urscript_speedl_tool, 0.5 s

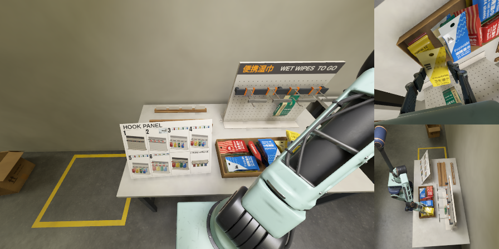R 551 565 356, -4 88 47, -97 -16 20, 67. Base. Camera 716, 0 75 66, 100 0 0

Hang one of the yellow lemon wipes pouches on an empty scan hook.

speedl(in_tool([-0.036, 0.036, -0.049, -0.27, -0.19, 1.30]), a=5)
rq_move(133)
set_base([0.000, 0.000, 0.000])
